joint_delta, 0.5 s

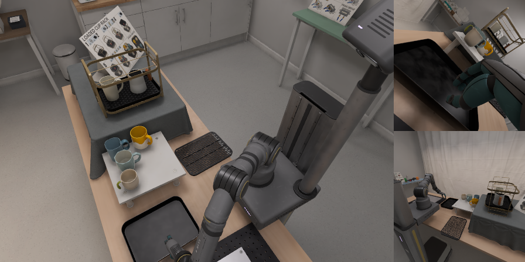R joints -25 62 6 78 -53 81 145, 492 75 88, 0 -31 -95, 6 -95 31, 21, tips 13 22 105, 17 56 106, 3 56 105. Torso joints 586. Base. Camera 543 400 1095, -31 -60 -74, -88 47 -1

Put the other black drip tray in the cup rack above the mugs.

R496525497482502497512499t500500500i500500500m500500500 B500500500
